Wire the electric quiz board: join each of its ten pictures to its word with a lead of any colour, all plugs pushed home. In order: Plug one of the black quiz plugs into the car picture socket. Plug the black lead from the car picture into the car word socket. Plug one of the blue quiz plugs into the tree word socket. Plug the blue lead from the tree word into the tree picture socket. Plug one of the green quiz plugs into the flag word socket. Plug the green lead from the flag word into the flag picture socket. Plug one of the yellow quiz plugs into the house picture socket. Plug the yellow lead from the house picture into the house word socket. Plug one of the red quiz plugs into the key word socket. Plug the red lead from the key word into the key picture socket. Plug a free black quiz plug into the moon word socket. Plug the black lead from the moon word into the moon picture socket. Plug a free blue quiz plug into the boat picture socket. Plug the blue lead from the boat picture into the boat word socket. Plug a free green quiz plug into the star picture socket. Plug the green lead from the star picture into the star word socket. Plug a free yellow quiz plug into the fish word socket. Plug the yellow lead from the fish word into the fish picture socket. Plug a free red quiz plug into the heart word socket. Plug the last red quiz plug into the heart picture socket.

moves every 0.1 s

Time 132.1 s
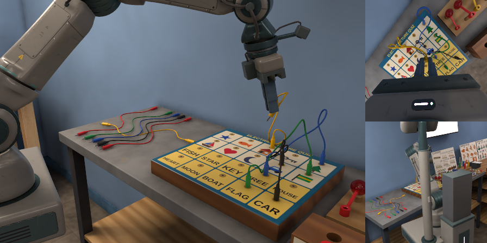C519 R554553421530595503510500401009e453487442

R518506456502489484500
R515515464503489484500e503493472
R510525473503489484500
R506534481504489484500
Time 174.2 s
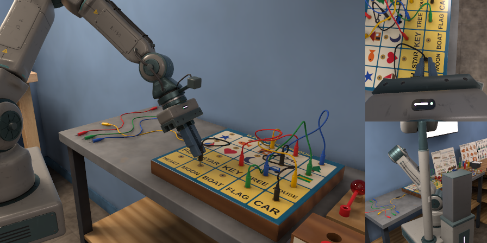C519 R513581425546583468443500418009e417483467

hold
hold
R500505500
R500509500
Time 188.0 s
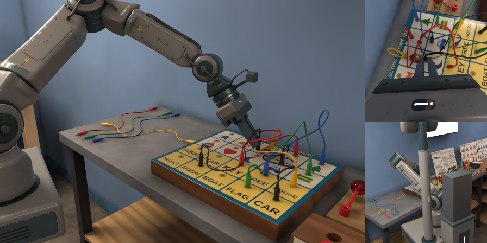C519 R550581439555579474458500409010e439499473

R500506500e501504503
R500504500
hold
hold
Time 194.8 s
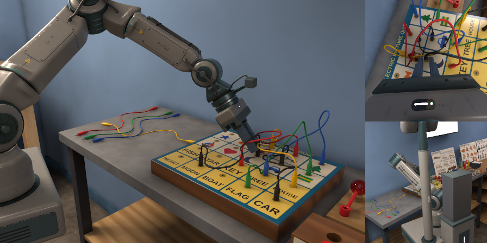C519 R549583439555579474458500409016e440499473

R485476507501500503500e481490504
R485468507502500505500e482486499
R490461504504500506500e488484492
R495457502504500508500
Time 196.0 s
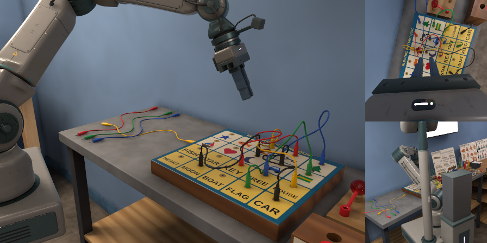C519 R542550442539590482458500409016e433488465

R497500501501499501508
R491501504502498503500
R482501508503495506500
R472501513504492509500
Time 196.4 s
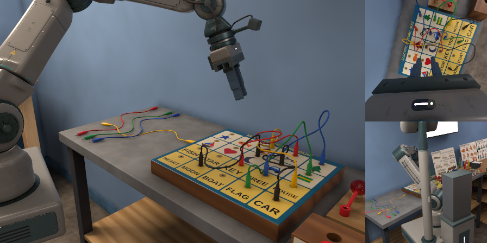C519 R537551444534593486463500407024e431485463

R465500516504490511500e484486490
R461500517505489513500e484486490
R460501518504488514500
R459501518504488515500
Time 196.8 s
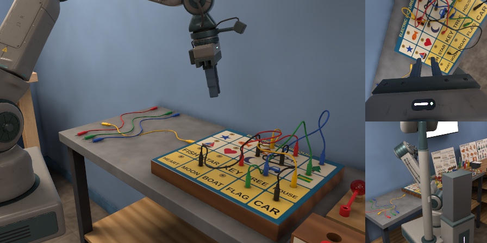C519 R521551451518598496478500402024e425479459

R459502519503488515500
R460503518503488515500
R461506517502488515500
R462510517501488515500
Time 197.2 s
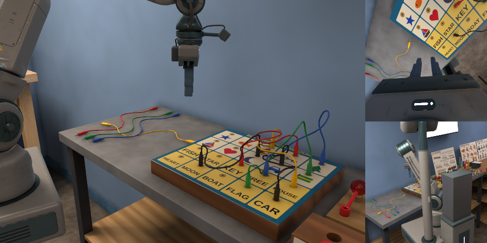C519 R504553458497600500496500400024e420475455

R462514517501488516500e498502504
R463515516500489516500
R464516516499489515500
R464517516499488515500
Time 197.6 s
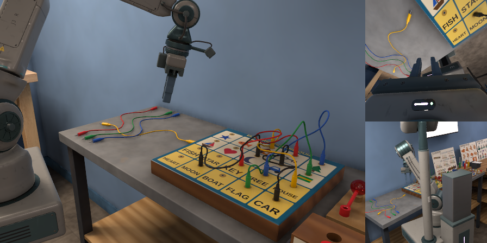C519 R488560465475597497513500401024e419476456

R464517516498488515500
R465517516497488515500
R464517517497488514500
R464518517497489514500e499512518
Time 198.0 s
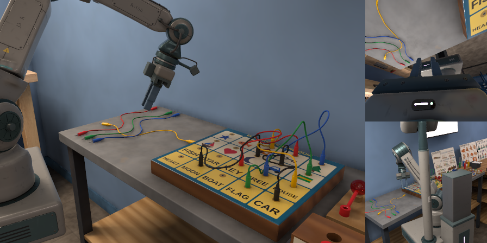C519 R472567471457589486530500405024e419479461

R465517517496489514500
R465517517495488514500
R465517516494488514500
R465517516494488514500
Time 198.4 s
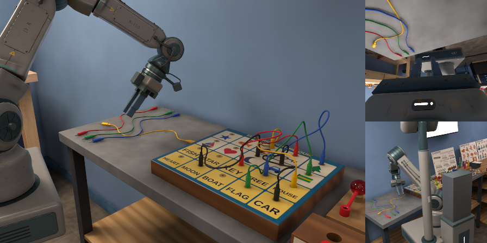C519 R457575478444577471546500411024e418485469

R466518517494489513500
R468518516493489513500e495522525
R471519515493489512500
R474519514493490510500
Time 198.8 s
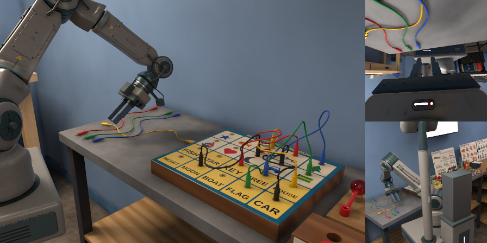C519 R444583484438563453560500420024e416494479

R480516510495493507500
R486511506497496504500
R492507503
hold
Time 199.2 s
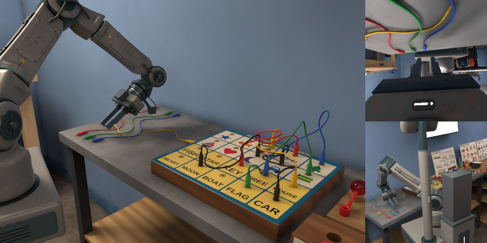C519 R438587487437557447564500423024e415499484

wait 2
R500500500
hold
R497503498
R493508495
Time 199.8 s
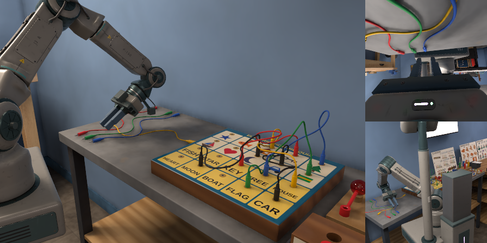C519 R437588486437558448564500423024e414499484

R489513493
R487517492500499500500
R490517493
R495515496500499500500
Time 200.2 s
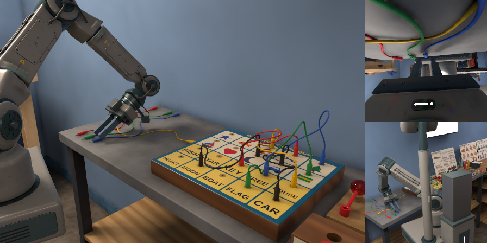C519 R433595483438557447565500424024e413500485

R499511499e499508506
R499508500
hold
hold
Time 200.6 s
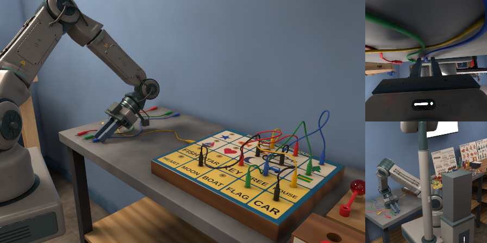C519 R433597483438557447565500424024e413502487

R500502500501500500476
hold
hold
R498502502500500500500
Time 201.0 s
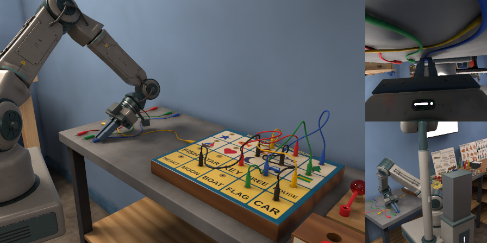C519 R433597482438557447565500424010e413502487

R498500501
R498495501
R501487498503502498500
R507478493505504495500
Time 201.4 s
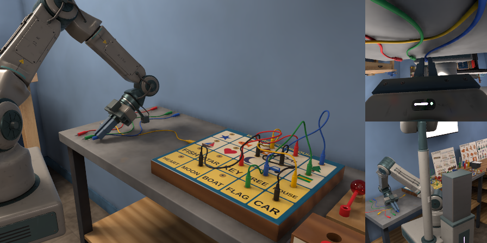C519 R433594482438560449564500423010e412500485

R515474485506507491500
R523474478507509488500e497467470
R529475472508510487500e498467466
R532476468508510486500e500469464
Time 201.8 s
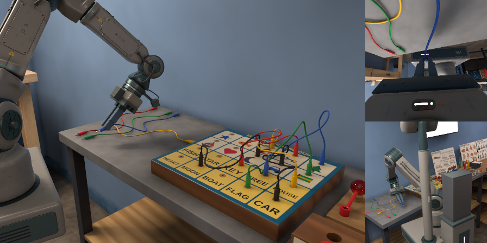C519 R444583473444575465553500415010e411486473

R534476466508510486500e500471462
R534477467507510485500e499473462
R534477467506510485500e497476462
R533477467506510485500e495478462
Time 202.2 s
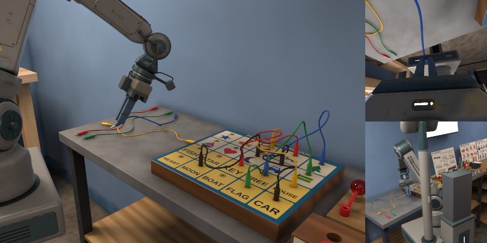C519 R459573459457588482539500408010e411474456

R534478468506509484500e495481464
R535480472505509484500e495485468
R537484481504510484500
R541489492503510484500
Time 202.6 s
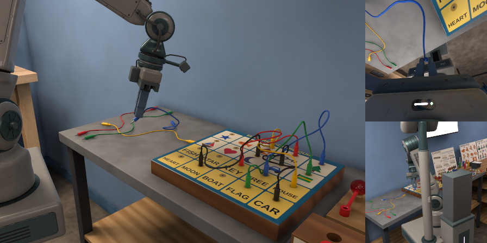C519 R474565449477597494526500403010e410468443

R543493501503510484500
R545497507503511483500
R546498509502511483500
R546498511501510483500e507509518
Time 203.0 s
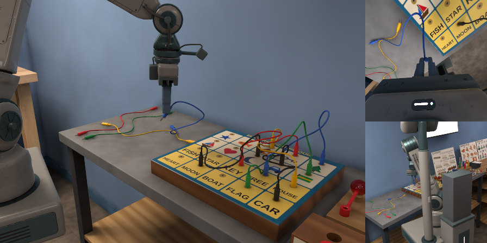C519 R493563452500600500511500401010e412469445

R546499512501510483500e507510521
R545499512501510483500e507511521
R545500511500510483500
R545501512499510483500
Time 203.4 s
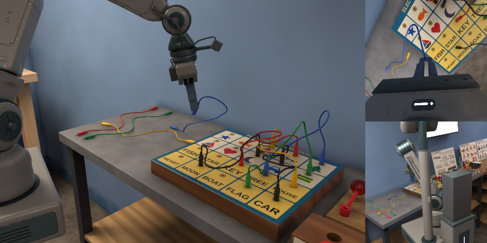C519 R512562457524597499496500400010e416474454

R541506512499510483500
R535513510498510483500
R526520508497510484500
R515524507497510485500
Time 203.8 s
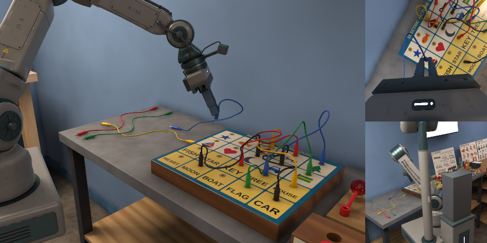C519 R525568461545589491482500402010e418482465

R506525505497508487500
R500524502498505490500
R499520501498503494500
R499514500
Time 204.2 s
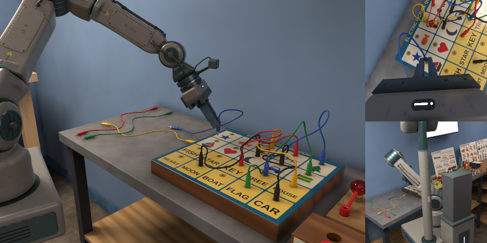C519 R526577462555582485475500403010e416488474

R499507500
R499503499
hold
hold
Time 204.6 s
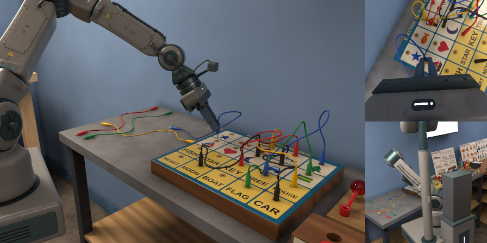C519 R526578462555582485475500403010e416489475

hold
hold
R500503500
R500505500
R500507500
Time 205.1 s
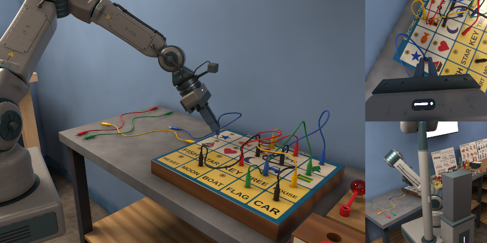C519 R526579462555582485474500403010e417489475

R500507500
R500506500
R500504500501500500500
R500503500
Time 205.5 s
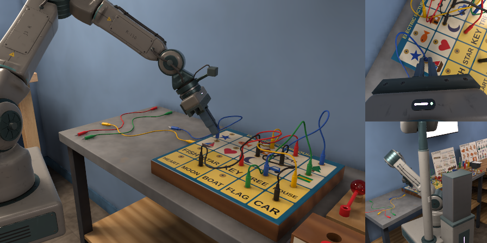C519 R526581462555582486475500403009e418490475

hold
hold
R500505500
R500509500
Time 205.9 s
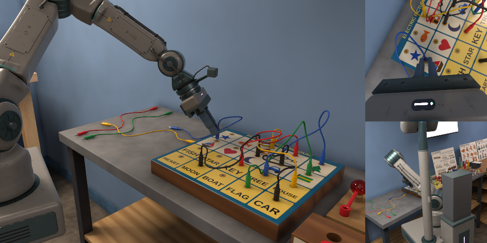C519 R526582462555582486475500403009e418489475

R500512500
R499512500
R500512500
hold
R500508500
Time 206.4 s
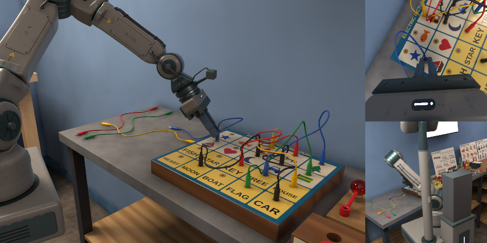C519 R526583462557581486475501403009e419490475

R500505500e501504503
Re501504503
hold
hold
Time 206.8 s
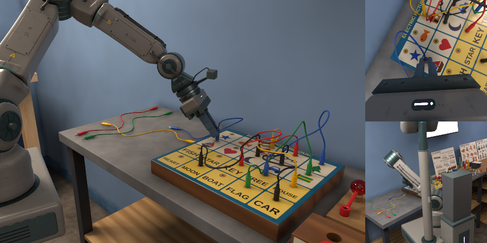C519 R526583462556582486475501403009e418491476

R500508500500500503500
R500510500
R501510500501500504500
R501510500501500505500
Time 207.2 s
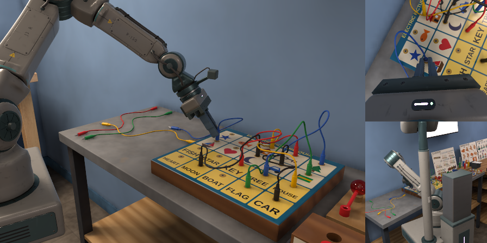C519 R526583462554583486475501403009e419491476

R501507500
R501505500
R501504500
hold
hold
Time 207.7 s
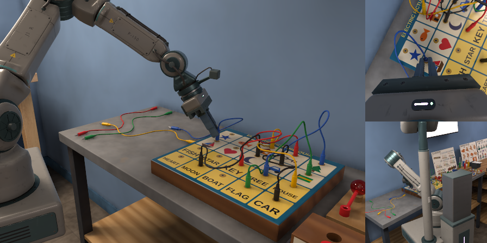C519 R526583462553584486475500403010e419491475

R500500500
R500497500
R499495500500500499500
R499496500499500497500
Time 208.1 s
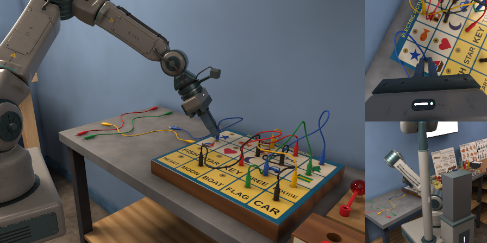C519 R526582462553584486474500403010e419490475

R499500500499500496500
R499503500499500497500
R499508500
R500512500
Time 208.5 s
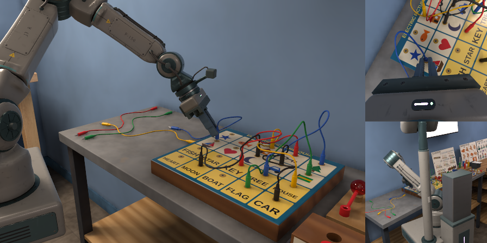C519 R526583462556581485475500403010e417491476

R500511500500500500500
hold
R500503500
R500500500
